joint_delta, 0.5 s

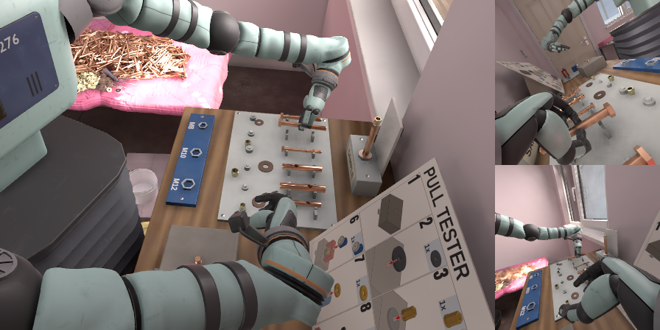R joints 94 23 -105 61 -18 68 121, 437 95 176, -78 27 -57, 33 95 0, 21, tips 13 16 104, 13 62 106, 5 37 62. L joints 29 52 2 42 146 -133 -42, 402 472 35, -20 -34 -92, -35 90 -26, 2, tips 14 -27 90, 16 -47 92, 5 -38 53. Torso joints 262. Base. Camera 576 -256 668, -27 64 -72, 90 43 4

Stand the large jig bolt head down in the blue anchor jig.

R502503500504501498501499t500501500i500500500m500500500 L317463618822470606466498t501493498i501507497m500500500 T499 B500500500
